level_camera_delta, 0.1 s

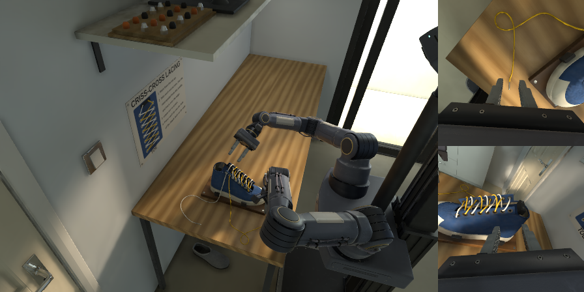R 78 881 960, -57 41 -71, -78 -56 29, 42. L 210 970 704, -2 100 0, -36 0 93, 30. Base. Camera 1047, 0 65 76, 100 0 0

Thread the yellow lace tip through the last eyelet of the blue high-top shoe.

R500500500 L510501501500497499500 B500500500
